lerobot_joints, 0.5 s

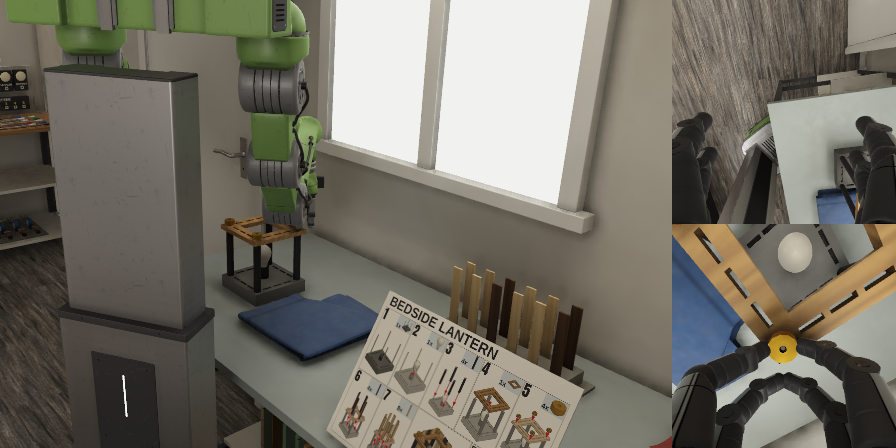R joints -11 13 18 85 113 156 100, 520 -112 204, 0 0 -100, 92 40 0, 20, tips 17 -18 146, 18 18 146, -18 4 146, -18 -5 145. L joints 30 -3 83 39 105 165 -147, 470 423 340, 0 -1 -100, 75 -66 0, 126, tips 18 74 147, 18 -74 147, -18 -74 147, -18 74 147. Torso joints 839. Base. Camera -1096 -680 826, 90 27 -34, 29 -95 4
{"right_j1.pos": -11.0, "right_j2.pos": 12.7, "right_j3.pos": 18.4, "right_j4.pos": 84.9, "right_j5.pos": 112.7, "right_j6.pos": 156.1, "right_j7.pos": 100.2, "right_grip.pos": 16, "right_thumb_x.pos": 16.7, "right_thumb_y.pos": -18.4, "right_thumb_z.pos": 146.0, "right_index_x.pos": 18.4, "right_index_y.pos": 17.5, "right_index_z.pos": 146.4, "right_middle_x.pos": -18.4, "right_middle_y.pos": 4.0, "right_middle_z.pos": 145.6, "right_ring_x.pos": -18.4, "right_ring_y.pos": -5.4, "right_ring_z.pos": 145.3, "left_j1.pos": 30.3, "left_j2.pos": -3.4, "left_j3.pos": 82.7, "left_j4.pos": 38.9, "left_j5.pos": 105.0, "left_j6.pos": 165.1, "left_j7.pos": -146.6, "left_grip.pos": 100, "left_thumb_x.pos": 18.4, "left_thumb_y.pos": 74.0, "left_thumb_z.pos": 146.6, "left_index_x.pos": 18.4, "left_index_y.pos": -74.1, "left_index_z.pos": 146.5, "left_middle_x.pos": -18.4, "left_middle_y.pos": -74.1, "left_middle_z.pos": 146.5, "left_ring_x.pos": -18.4, "left_ring_y.pos": 74.1, "left_ring_z.pos": 146.5, "t1.pos": 838.6, "forward.pos": 0.0, "left.pos": 0.0, "turn_left.pos": 0.0}

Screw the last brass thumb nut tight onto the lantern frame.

{"right_j1.pos": -11.0, "right_j2.pos": 12.9, "right_j3.pos": 16.5, "right_j4.pos": 87.4, "right_j5.pos": 110.8, "right_j6.pos": 158.4, "right_j7.pos": 113.5, "right_grip.pos": 4, "right_thumb_x.pos": 18.9, "right_thumb_y.pos": 8.4, "right_thumb_z.pos": 132.4, "right_index_x.pos": 13.4, "right_index_y.pos": -21.4, "right_index_z.pos": 123.4, "right_middle_x.pos": -18.4, "right_middle_y.pos": -31.3, "right_middle_z.pos": 119.4, "right_ring_x.pos": -18.4, "right_ring_y.pos": 28.6, "right_ring_z.pos": 121.3, "left_j1.pos": 30.3, "left_j2.pos": -3.4, "left_j3.pos": 82.7, "left_j4.pos": 38.9, "left_j5.pos": 105.0, "left_j6.pos": 165.1, "left_j7.pos": -146.6, "left_grip.pos": 100, "left_thumb_x.pos": 18.4, "left_thumb_y.pos": 74.0, "left_thumb_z.pos": 146.6, "left_index_x.pos": 18.4, "left_index_y.pos": -74.1, "left_index_z.pos": 146.5, "left_middle_x.pos": -18.4, "left_middle_y.pos": -74.1, "left_middle_z.pos": 146.5, "left_ring_x.pos": -18.4, "left_ring_y.pos": 74.1, "left_ring_z.pos": 146.5, "t1.pos": 838.8, "forward.pos": 0.0, "left.pos": 0.0, "turn_left.pos": 0.0}
